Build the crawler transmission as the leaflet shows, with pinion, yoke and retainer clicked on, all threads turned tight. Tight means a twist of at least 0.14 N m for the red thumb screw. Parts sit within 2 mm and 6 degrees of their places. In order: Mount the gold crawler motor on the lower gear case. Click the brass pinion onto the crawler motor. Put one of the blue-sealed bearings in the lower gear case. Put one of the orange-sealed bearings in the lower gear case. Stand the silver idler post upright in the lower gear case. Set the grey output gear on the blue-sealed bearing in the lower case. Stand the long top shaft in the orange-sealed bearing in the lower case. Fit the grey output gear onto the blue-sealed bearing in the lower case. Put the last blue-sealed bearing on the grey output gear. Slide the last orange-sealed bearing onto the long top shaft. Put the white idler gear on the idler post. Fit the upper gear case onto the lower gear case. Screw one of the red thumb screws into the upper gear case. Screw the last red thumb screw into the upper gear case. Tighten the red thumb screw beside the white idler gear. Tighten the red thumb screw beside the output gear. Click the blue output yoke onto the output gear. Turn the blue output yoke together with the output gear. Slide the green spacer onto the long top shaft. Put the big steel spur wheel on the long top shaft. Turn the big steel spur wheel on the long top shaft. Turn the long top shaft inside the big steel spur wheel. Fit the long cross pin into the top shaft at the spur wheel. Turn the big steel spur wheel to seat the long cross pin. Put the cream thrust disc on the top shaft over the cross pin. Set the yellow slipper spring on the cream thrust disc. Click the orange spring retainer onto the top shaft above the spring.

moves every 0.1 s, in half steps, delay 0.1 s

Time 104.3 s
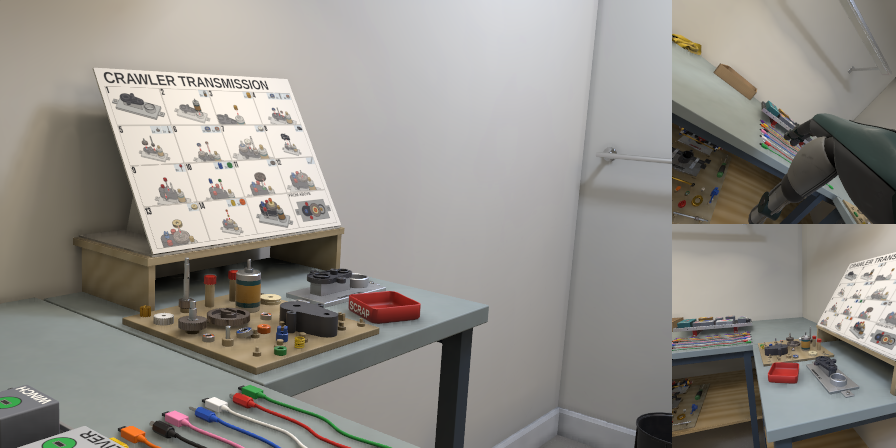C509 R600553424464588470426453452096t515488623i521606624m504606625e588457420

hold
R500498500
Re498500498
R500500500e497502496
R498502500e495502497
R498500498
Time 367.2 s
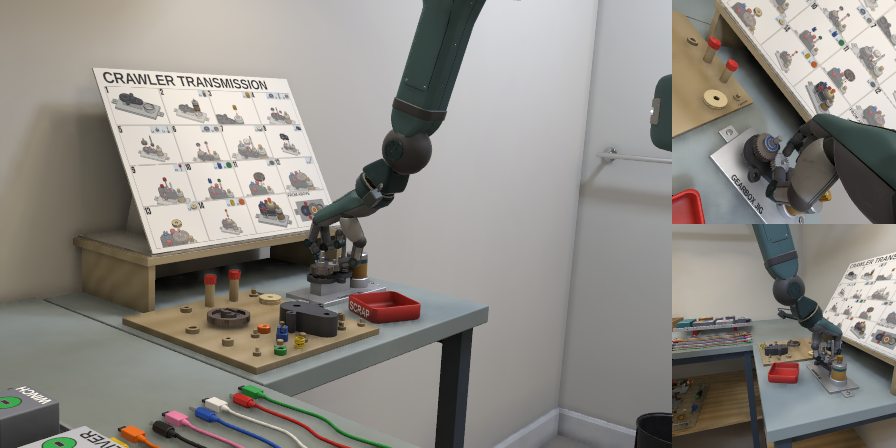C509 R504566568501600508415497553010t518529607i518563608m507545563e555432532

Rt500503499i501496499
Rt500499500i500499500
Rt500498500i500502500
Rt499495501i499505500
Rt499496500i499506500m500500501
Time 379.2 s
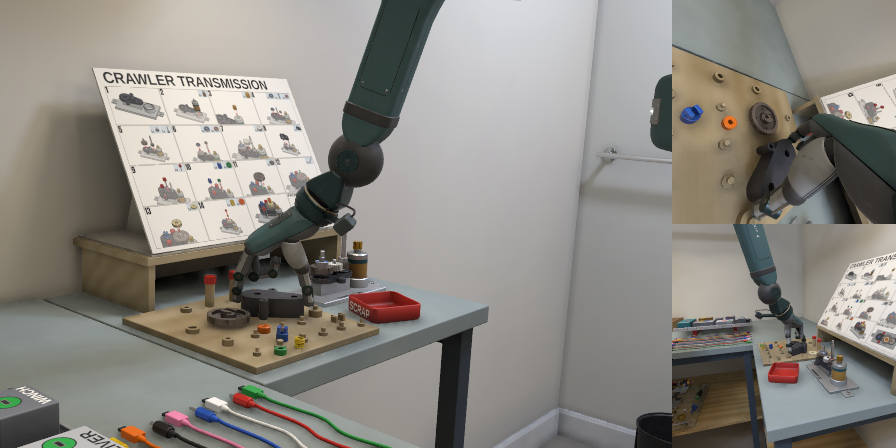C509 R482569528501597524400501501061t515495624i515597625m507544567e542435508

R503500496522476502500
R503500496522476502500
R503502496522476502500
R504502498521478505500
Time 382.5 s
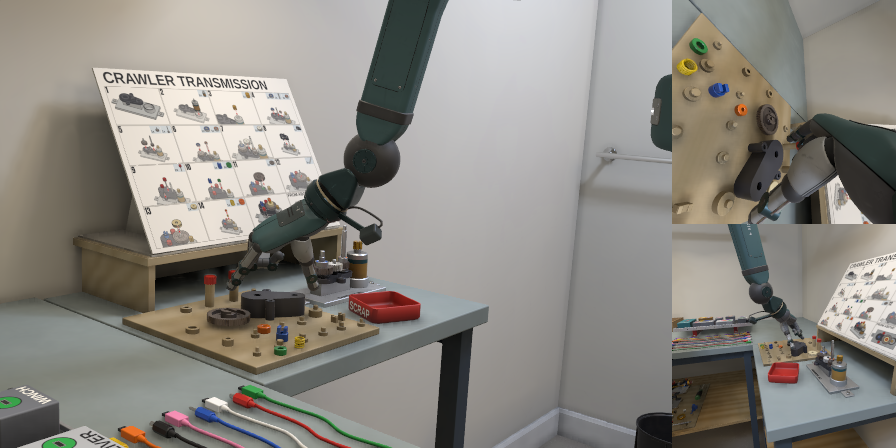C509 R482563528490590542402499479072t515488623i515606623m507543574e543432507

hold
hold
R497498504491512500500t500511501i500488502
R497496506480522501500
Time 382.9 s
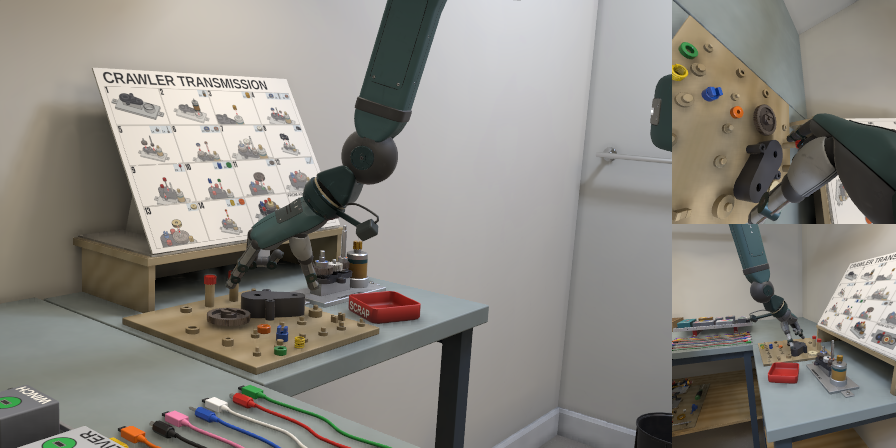C509 R482563528492592539401498483068t515490624i515603624m507543574e543431507

R495494507476528502500t500514501i500485501
R497494506475528500500t500512500i500488500
R497496506475528500500t500503500i500499500
R497496506476530502500t500506500i500496500m500500498
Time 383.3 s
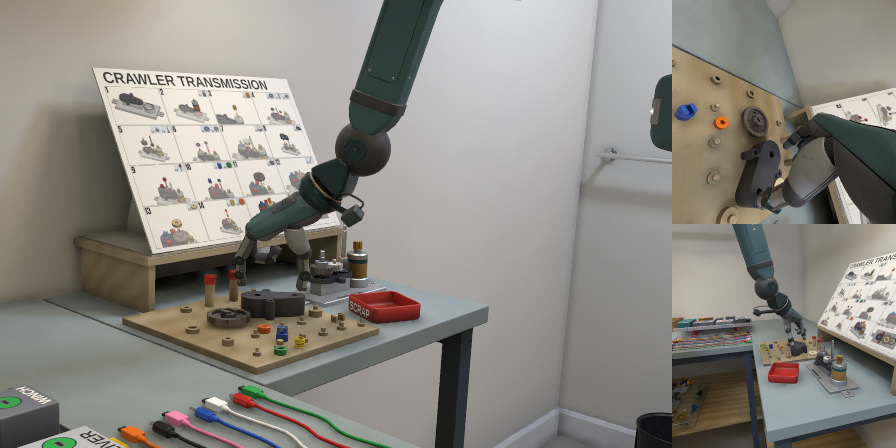C509 R481563529498597523400497504045t515505624i515587626m507543574e544430508

R497498506476530502500t500501500i500499500m499500500
R497496506478530501500t500506500i500493500m500500498
R497498506479530502500t500504500i500497500m500500501
R498498505480530504500t500503500i500497500m501500500
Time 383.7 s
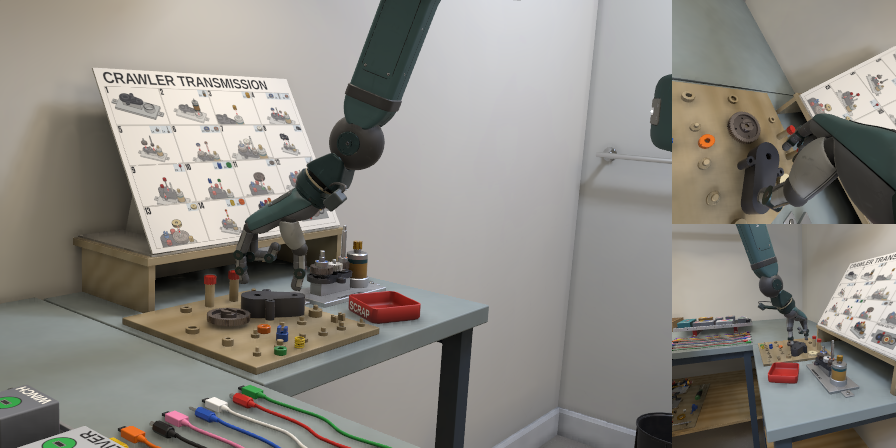C509 R480562530499600507403498526039t515509624i515583626m506543573e544430510

R501498506479530507500i500500499m500500501
R499498507480530509500t500503500i500496500
R499500507481530510500t499500500i500501500
R501502506482530512500t500499500
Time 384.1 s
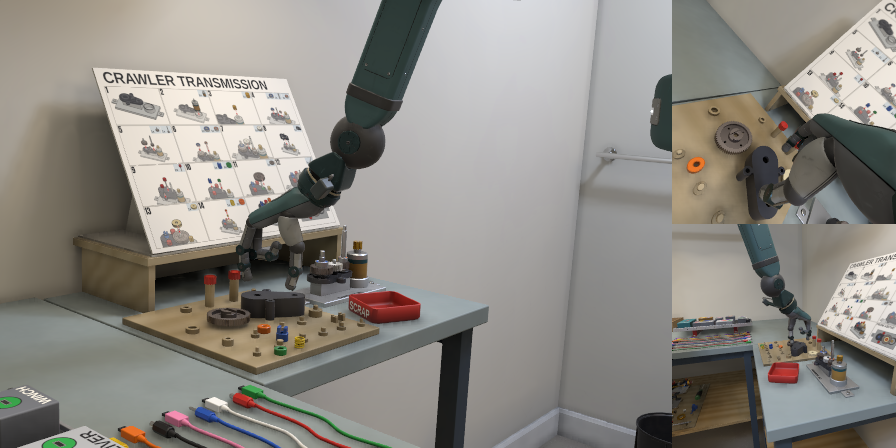C509 R480562530493600493411497546036t515511624i515581625m506543574e545430511

R503502505482528512500t500499500i500502500
R500500504483528514500
R500500504481528515500
R500502504481528515500
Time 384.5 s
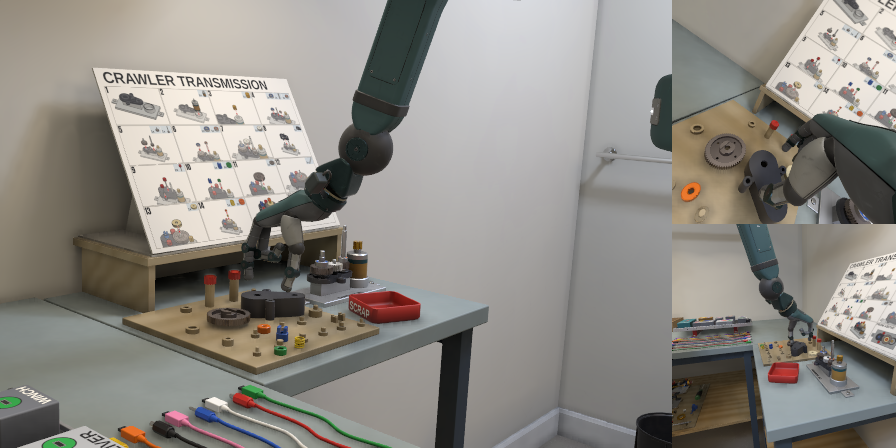C509 R479562531481597482423497564038t515510624i515583625m506543574e545431512

R500502504481526515500
R502502504483524514500
R502502504484522513500
R502502504487516509500
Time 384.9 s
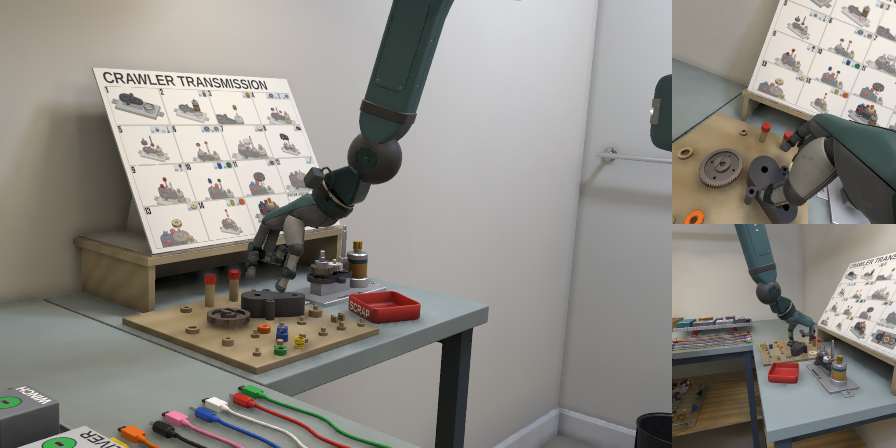C509 R479562531468591475436499577038t515510624i515583625m506543574e544433513

R502500504492512506500
R501500502496508505500
R500500500496504502500
R500500500
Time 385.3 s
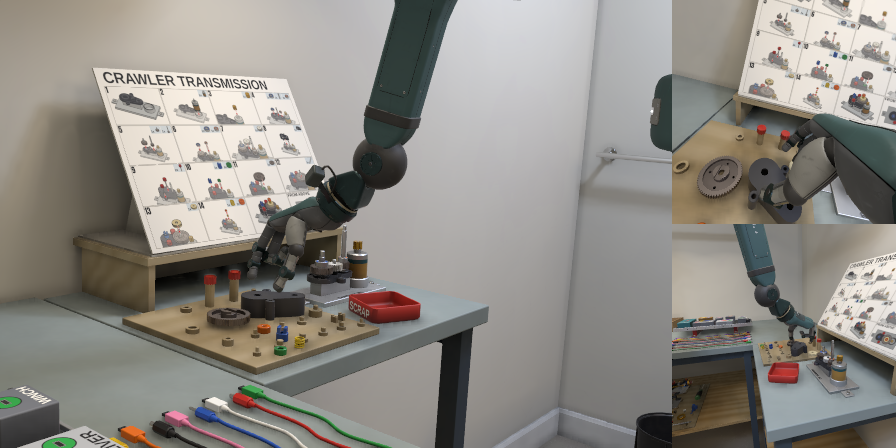C509 R479562531463589473441500581038t515510624i515583625m506543574e544434513

hold
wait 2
R506508494499500503500
R510516490497502504500
R510524490
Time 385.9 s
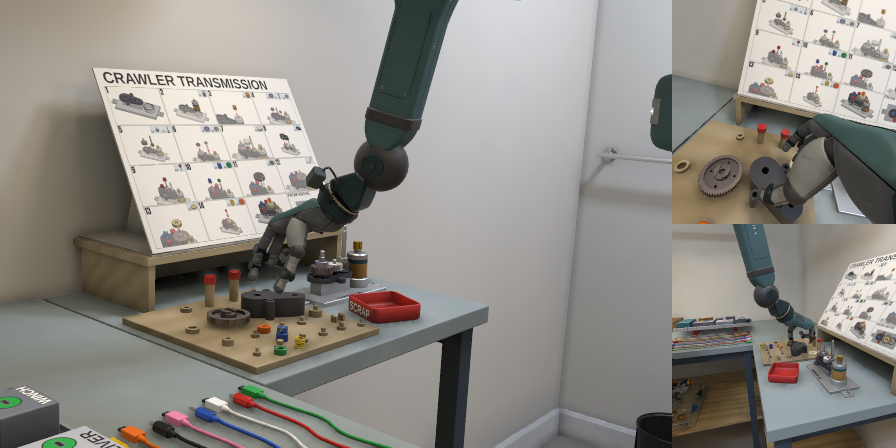C509 R480564530462588472442500581038t515510624i515583625m506543574e544435513

R505526493
R503524496
R500518500
hold
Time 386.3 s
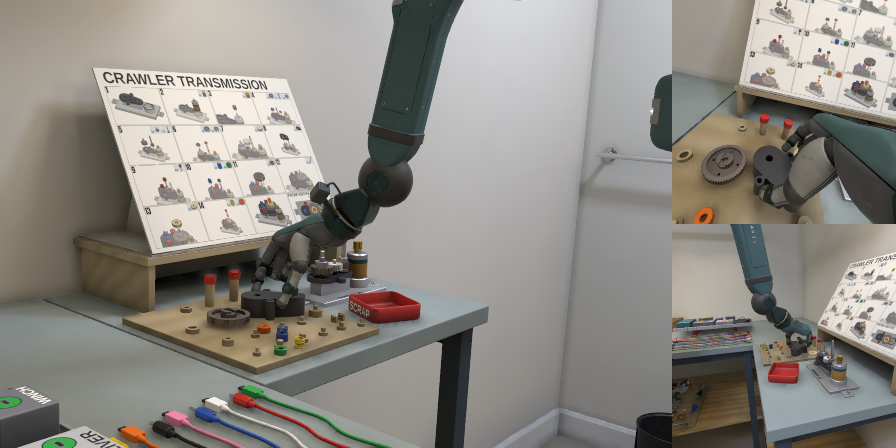C509 R481568529462588472442500581038t515510624i515583625m506543574e543439513

hold
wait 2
R500500500t500505500i500495500
hold
Ri500495500
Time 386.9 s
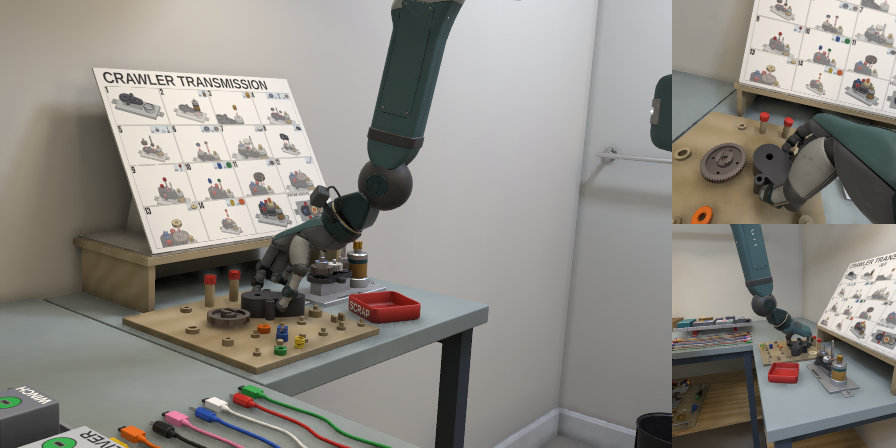C509 R481569529462588472442500581035t515512625i515581625m506543574e543439514

Rt500504500i500495500
Ri500495500
Rt500499500i500499500
Rt500503500i500497500m500500499
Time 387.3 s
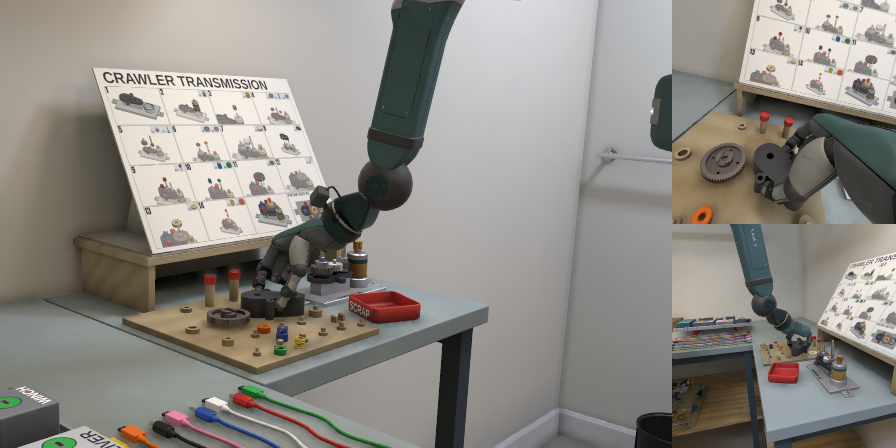C509 R481569529462588472442500581031t515515625i515577626m506543574e543439514

Rm500500497
Rt500505499i500496499
Rt500505499i500495499m500500497
R500500500502498499500m500500497
R500500500504494495500i501495500
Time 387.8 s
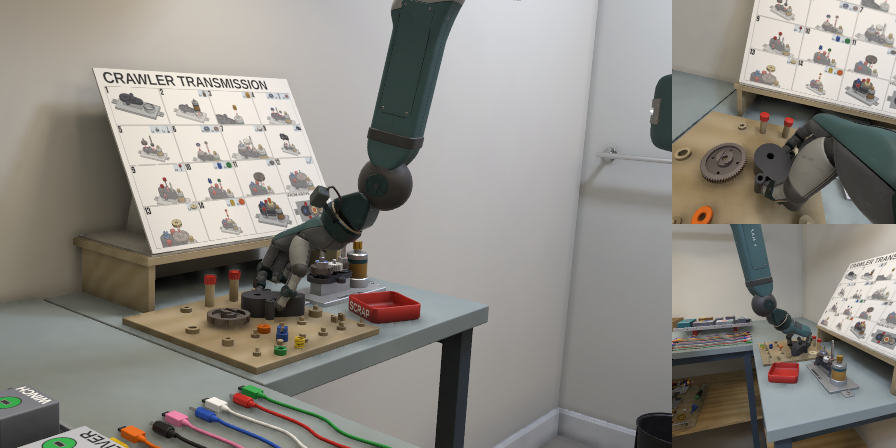C509 R481569529462588472441500581029t515516624i514576625m506544570e543439514

R499498498508488489500
R498498496512482484500
R498498496514478483500
R496500497514476483500
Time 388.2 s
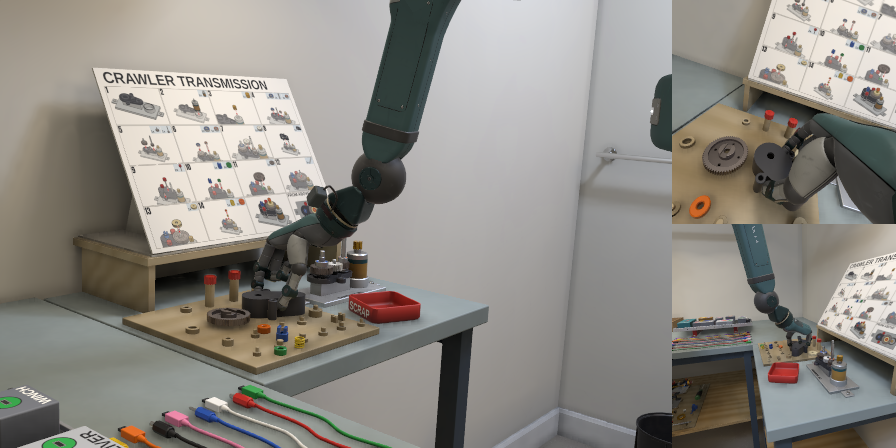C509 R481569529473593475432500574029t515516624i515576626m506544569e543437513

R496500497515476485500
R498500496515474485500
R497500495517474486500
R497498495516474487500
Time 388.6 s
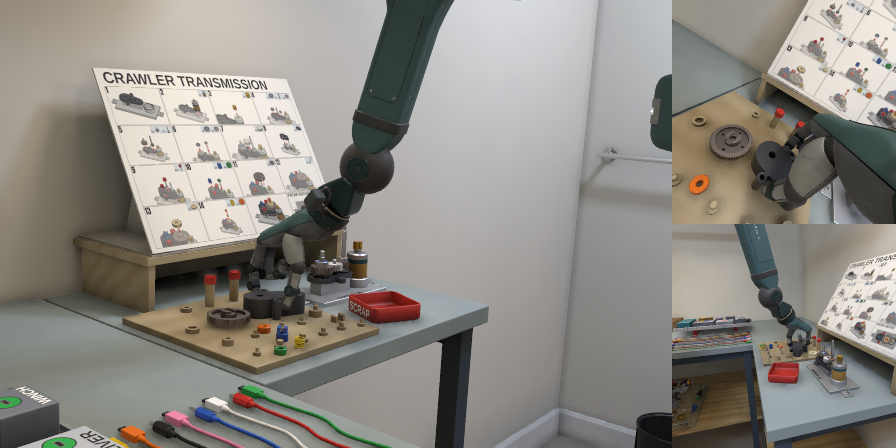C509 R481569529487598483420501560029t515516624i515576625m506544569e543436512

R497500495517474489500
R500500496517472489500
R500500496518472491500
R500500496519472492500
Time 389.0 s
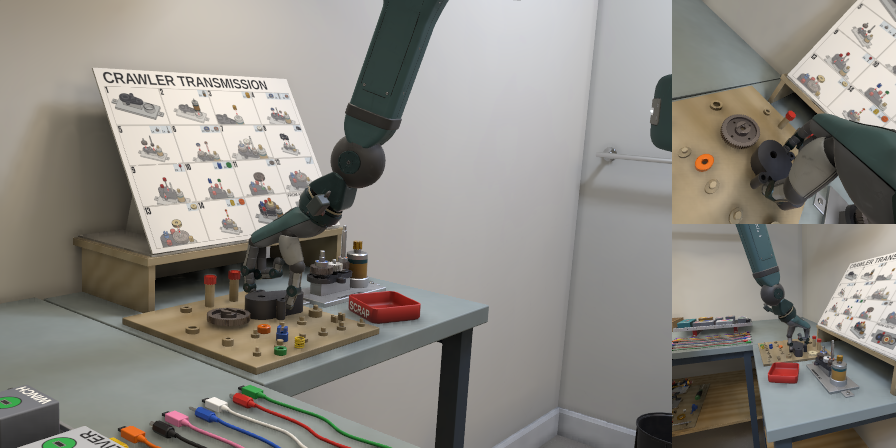C509 R481569529498600493410501544029t515516624i515576626m506544569e543435511

R500500496517472493500
R499500494517474493500
R499500494518472495500
R502500495519472497500
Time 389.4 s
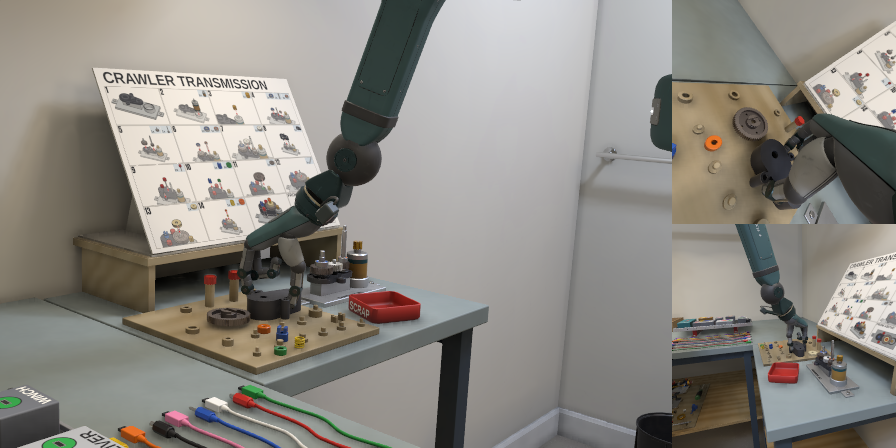C509 R481569528502600506403501525029t515516624i515576626m506544569e542435510

R502500495519472497500
R502500495519474497500
R503500494520474499500
R504502495521474500500
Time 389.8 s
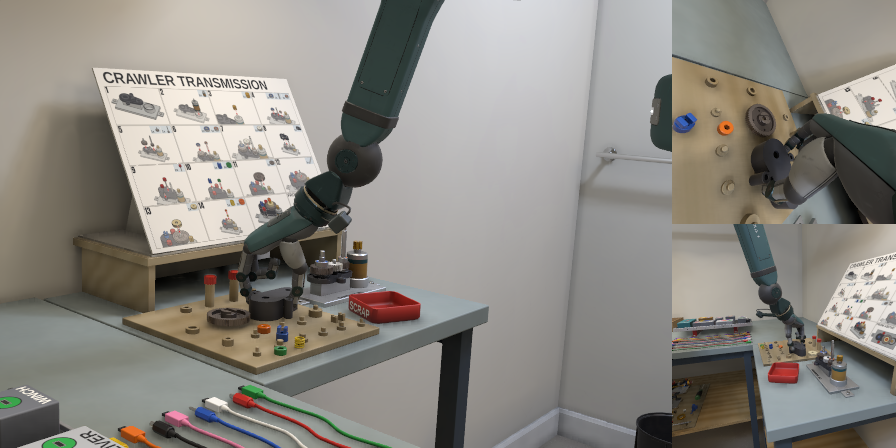C509 R481569528501598520400500506029t515516624i515576626m506544569e542435508

R503502496516478500500
hold
hold
R500500500500500500500
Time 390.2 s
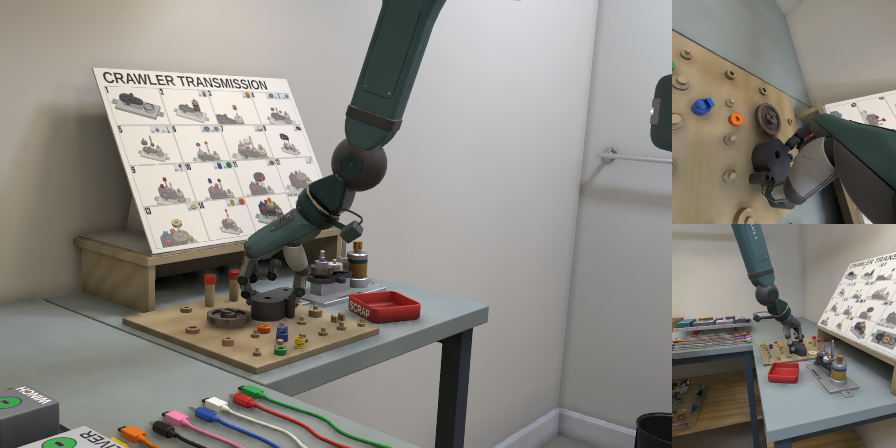C509 R481569527499596527400500497029t515516624i515576626m506544569e542435508

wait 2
Rt501508500i501491499
R500498500t501514498i501486497m500501498
R500484500t501517498i501484497m500500497
R500470500t501517497i502483497m500500497
R501464502t501517497m500500497
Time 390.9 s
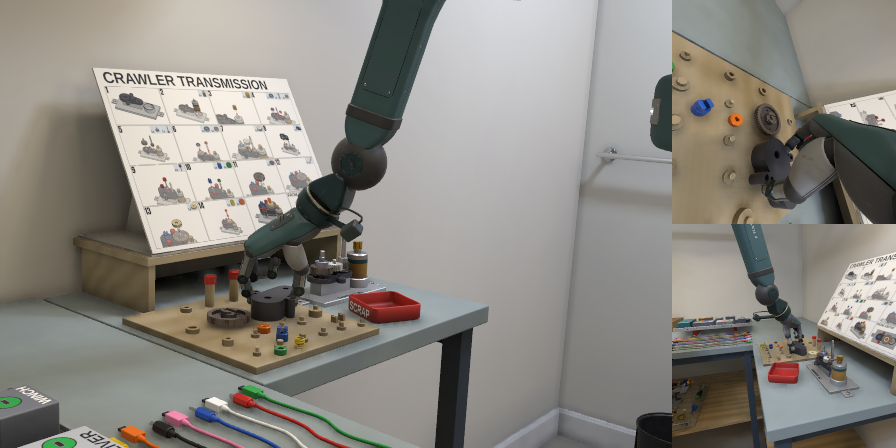C509 R481567527499596527400500497027t515517624i515575625m506544566e542433507

R503466501
R500478500
R500492500m500501498
hold
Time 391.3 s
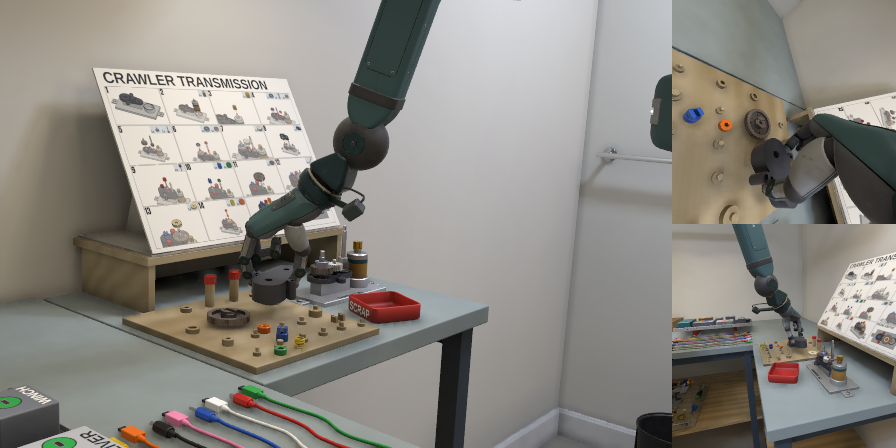C509 R482561527499596527400500497027t515517624i515575626m506544564e544429507

hold
hold
R503482505
R507460512500502500500
R509436520500504500500
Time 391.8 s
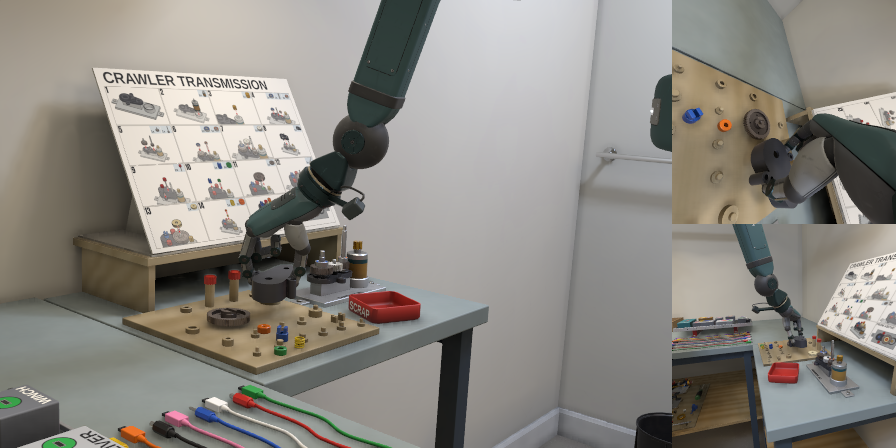C509 R482559528499596528400500497028t515517624i515575626m506545562e545425507

R513422525500506500500
R516414534500508500500
R522416545499510498500
R529430562499514498500
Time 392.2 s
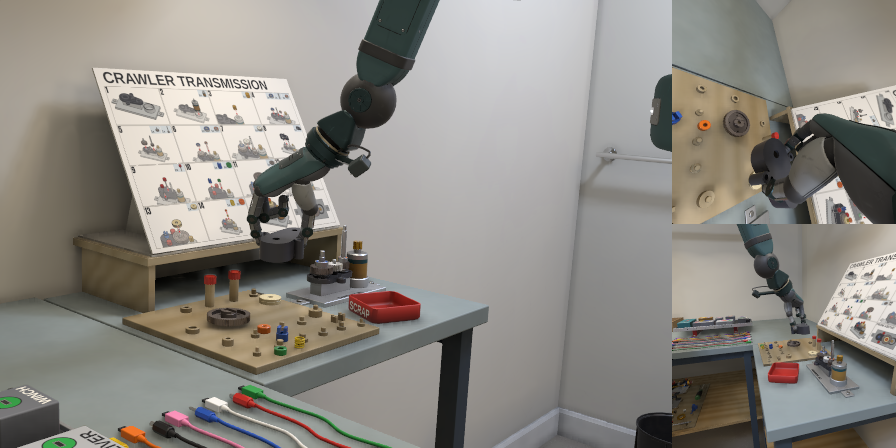C509 R485543533500596527400500501028t515517624i515575626m506545562e553412508

R536450576500516500500
R542476586500518500500
R544498590500520500500
R542516586500518500500
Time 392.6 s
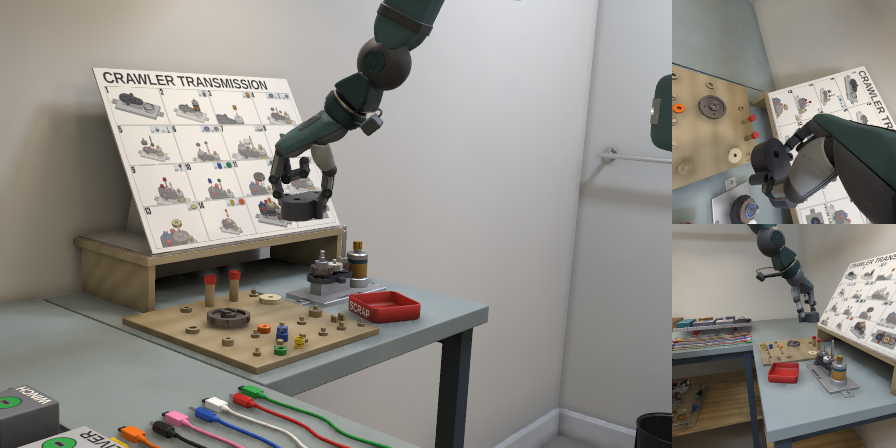C509 R492534549504596527401500513028t515517624i515575626m506545562e560407515

R536524576502516499500
R528524557502512499500
R521520539500508500500
R513514525
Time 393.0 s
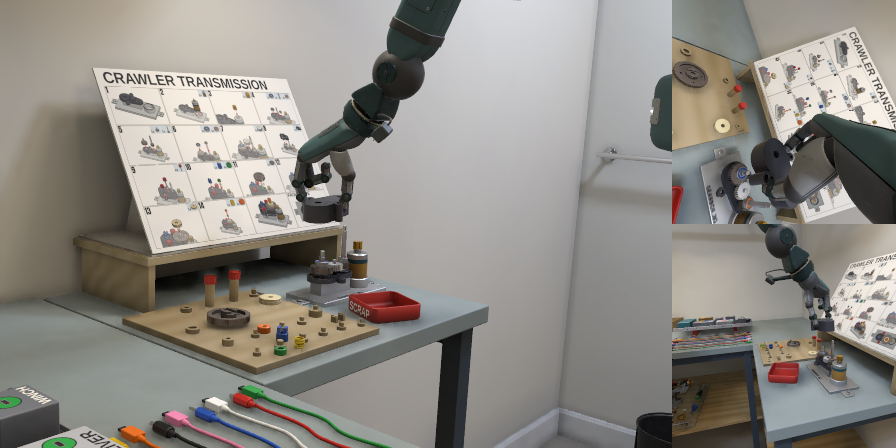C509 R499539562506596526403500523028t515517624i515575626m506545562e561411521

R509510516500502500500
R505506509500502500500
hold
hold
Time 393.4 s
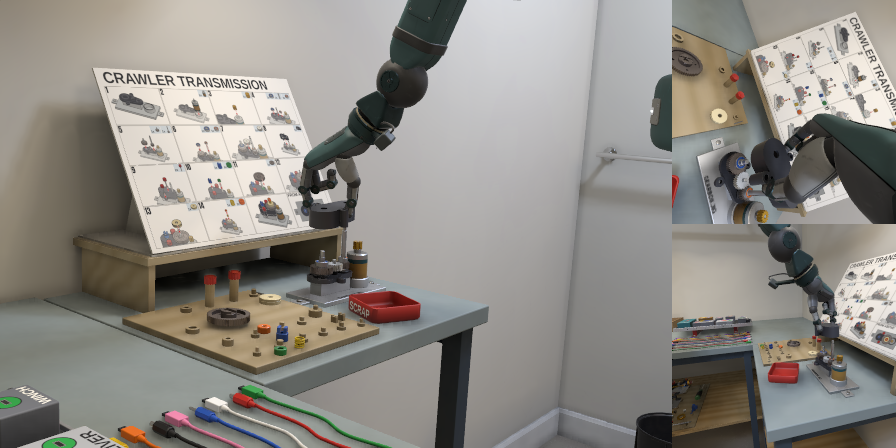C509 R501541565507596526403500526028t515517624i515575626m506545562e561412523

hold
hold
R500510500
R501520502
R501528502502498499500
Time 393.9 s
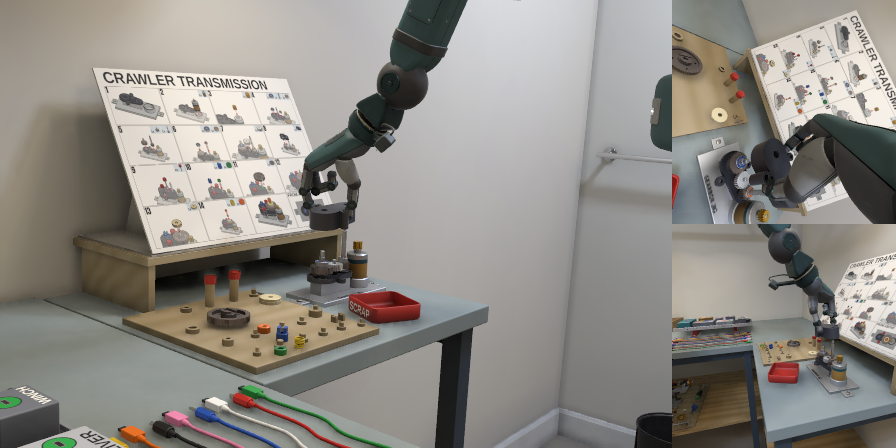C509 R501543565507596526403500526028t515517624i515575626m506545562e560414524

R499528503
R498526501
R500524500
R502524499
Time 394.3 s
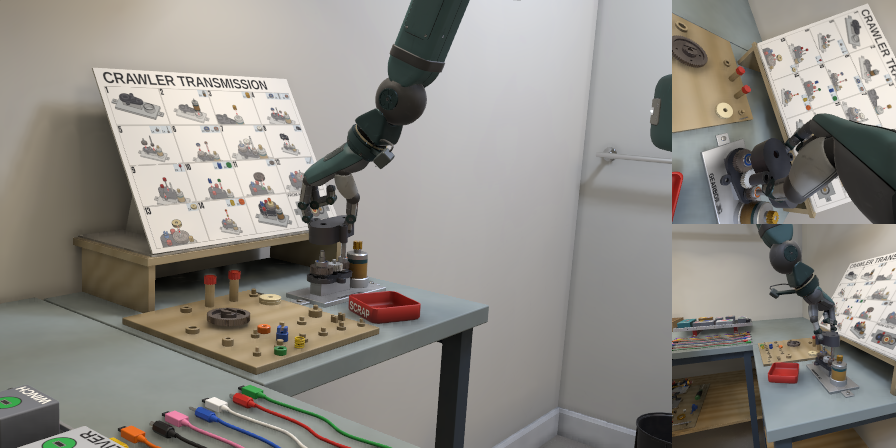C509 R501548565507596527403500525028t515517624i515575626m506545562e558418525

R502526499
R500528500
R500528500
R500526500
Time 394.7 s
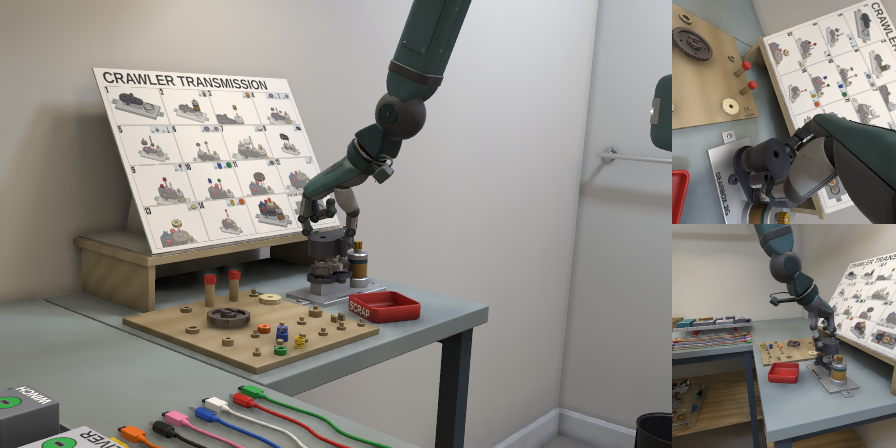C509 R501554565507596527403500525028t515517624i515575626m506545562e556422526

R500520500
R500510500
R500502500
hold
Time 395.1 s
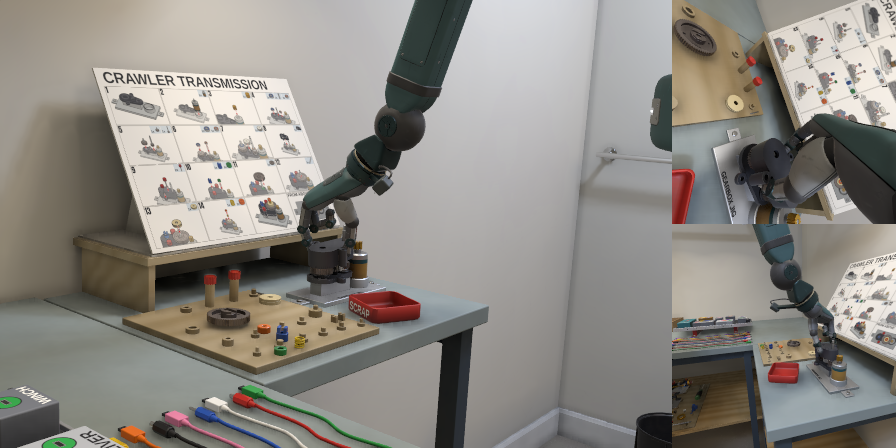C509 R501557565507596527403500525028t515517624i515575626m506545562e555425527

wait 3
R500506500
R499510498
R501514497
R500514496
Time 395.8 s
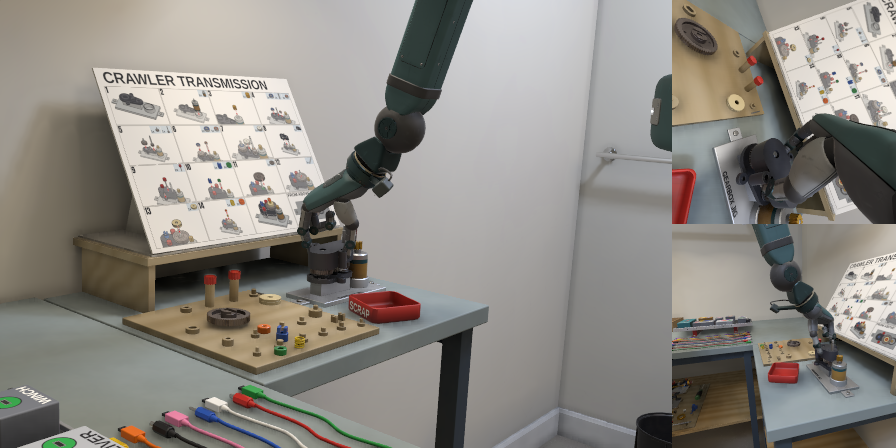C509 R501558565507596527403500525028t515517624i515575626m506545562e555426527

R501514497
R500512500
R501512502
R501510502
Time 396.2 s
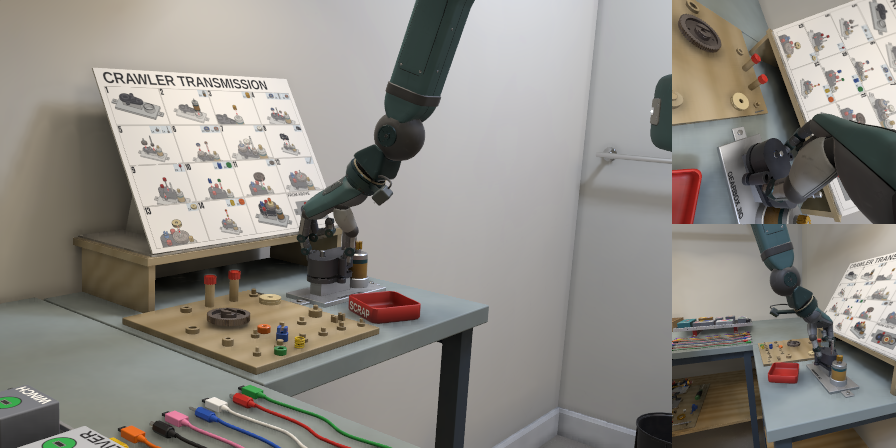C509 R501561565507596527403500525028t515517624i515575626m506545562e554428528

hold
hold
R500502500
hold
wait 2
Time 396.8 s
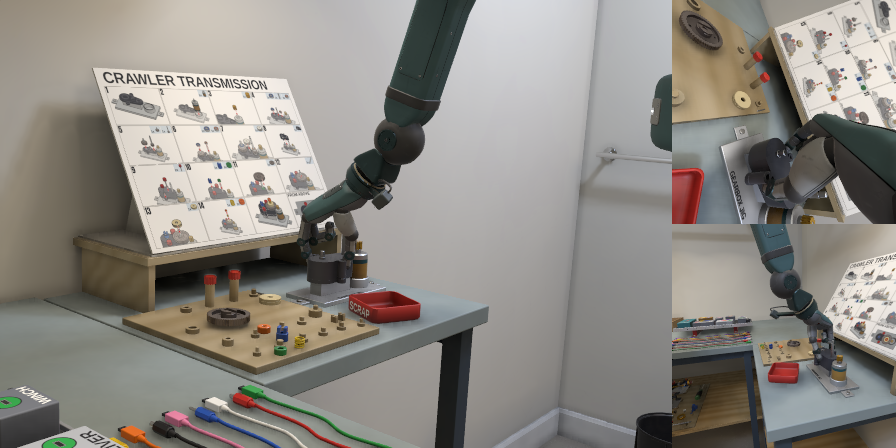C509 R501562565507596527403500525028t515517624i515575626m506545562e554429528

hold
R499500503
hold
R498500505
hold
R501502502
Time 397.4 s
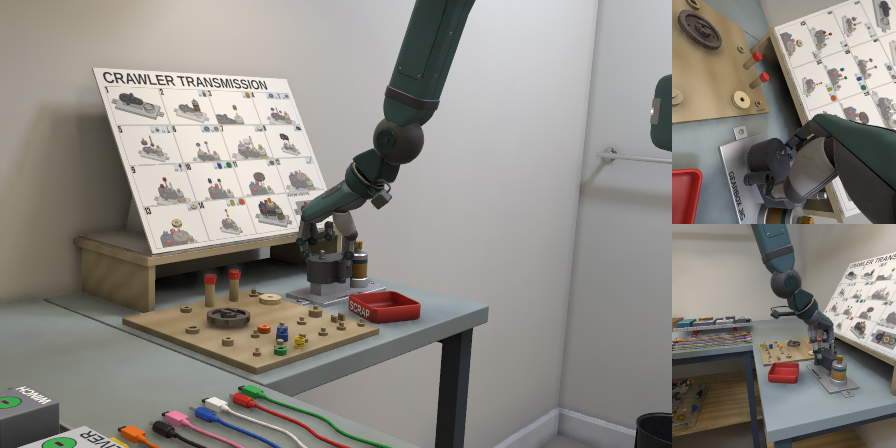C509 R500562565507596527403500525028t515517624i515575626m506545562e554429528

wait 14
Rt501508499i501491499
Rt501500500i500499500
Rt500498500i500502500
Rt500496500i500504500
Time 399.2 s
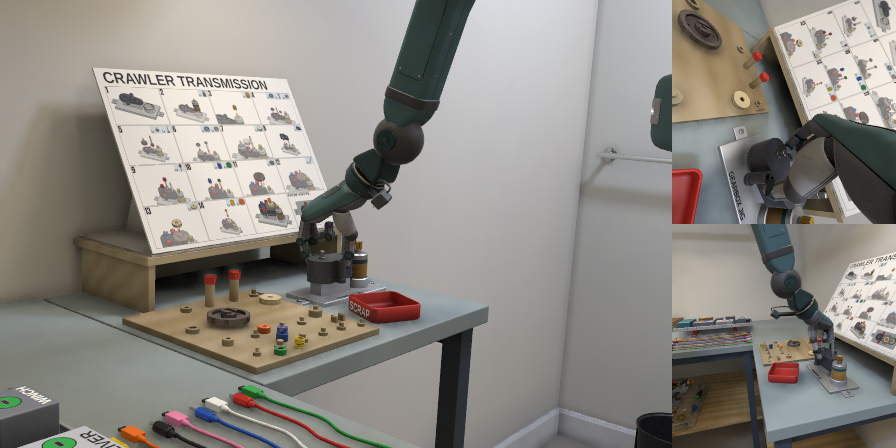C509 R500562565507596527403500525030t516516624i515576626m506545562e554429528

hold
R501500502t500498500
Rt499500500i500501500m500499503
Rt500501500m500498507
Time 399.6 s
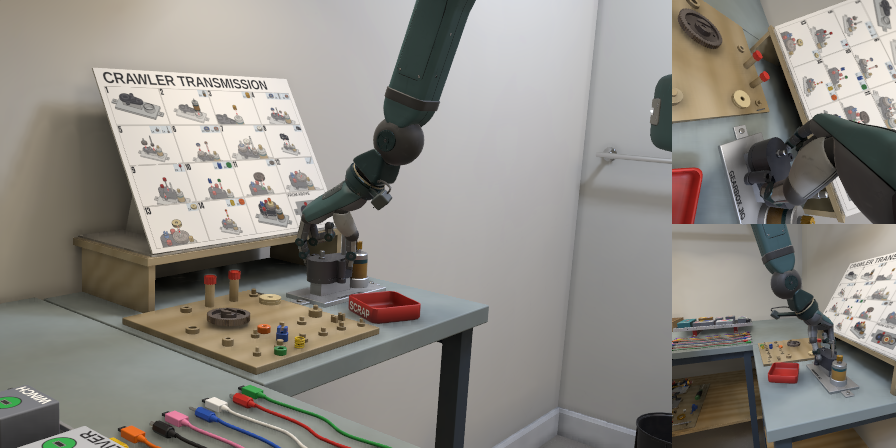C509 R501562565507596527403500525034t515513624i515579626m506545563e554429528

R500490500m500498507
R497474499m500500506
R485454490501498502500m500501504
R468442479499494503500m500501503
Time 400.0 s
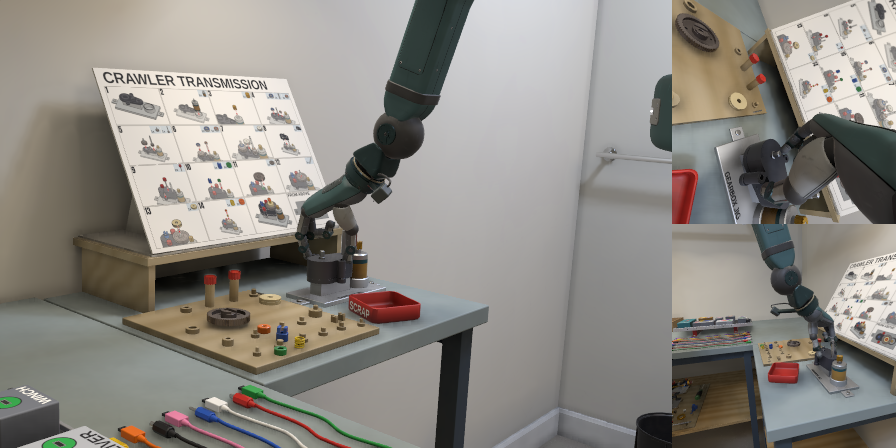C509 R499557565506596527403500524033t515514624i515580626m506543571e555425527

R449442464499492503500m500500503
R430454454500490504500
R419472446500488504500
R415492443498488505500
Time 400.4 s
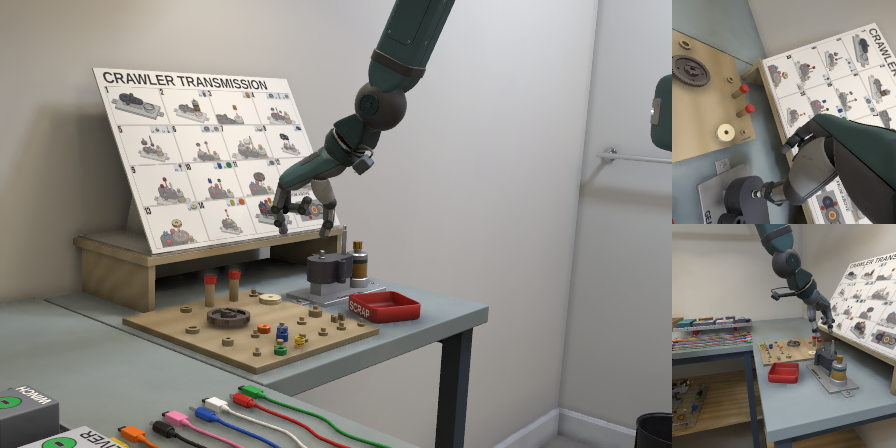C509 R486547556502596527402497517033t515514624i515580626m506543574e553421519

R418508444498488505500
R424520448498490505500
R436524457500492504500
R453524468500494504500
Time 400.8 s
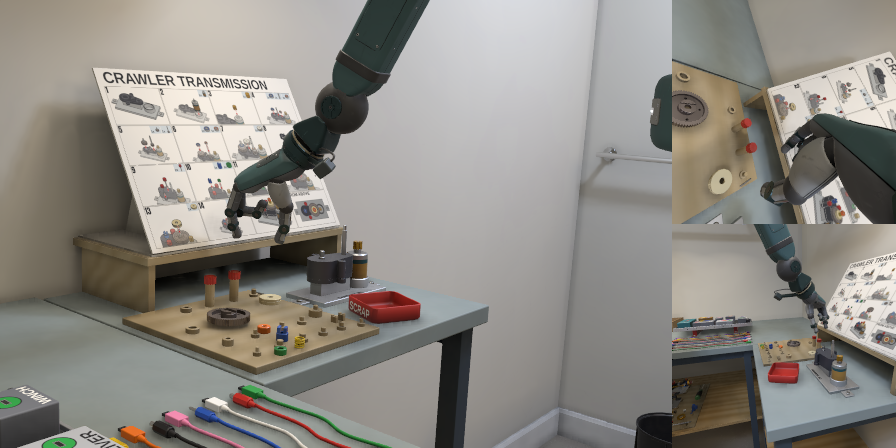C509 R471551546497596526401494510033t515514624i515580626m506543574e547428514

R470520478499496503500
R481514485
R489508492
hold
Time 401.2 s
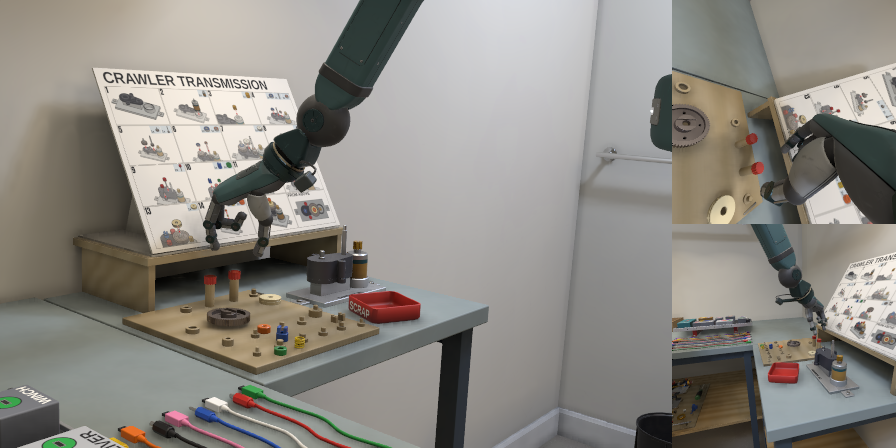C509 R466554543495597526401493508033t515514624i515580626m506543574e544432512

hold
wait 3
R500504500t500512500i500488500
R500510500
R502514499t500508500i500492500
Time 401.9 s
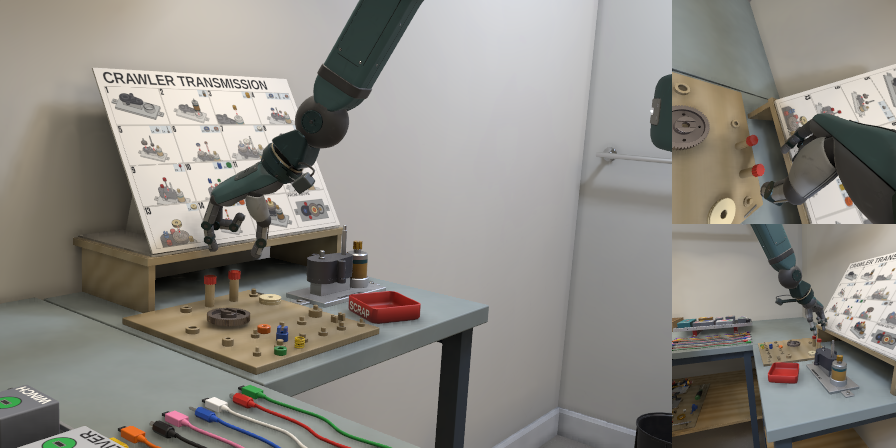C509 R466554543495596526401493508025t515519625i515574626m506543574e544433512

R502514499t500504499i500495499
R500514500t500503500i500498500
R500512500t500502499i501494499
R500512500t500508498i501489497m500500497
